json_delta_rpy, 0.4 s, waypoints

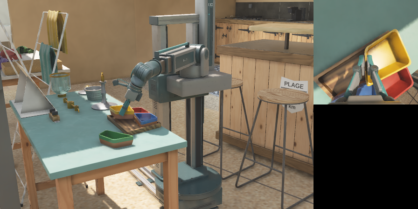R 247 -531 845, -33 -36 -87, -84 54 10, 5. Base. Camera 1823 -1164 1368, -85 44 -28, 47 88 -3

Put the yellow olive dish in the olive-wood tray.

{"arm": {"position": {"x": -0.2, "y": 1.0, "z": -21.7}, "rotation": {"roll": 0.2, "pitch": 0.1, "yaw": 0.0}, "grip": 0.00}, "base": {"forward": -0.2, "left": 0.0, "turn_left": 0.0}}
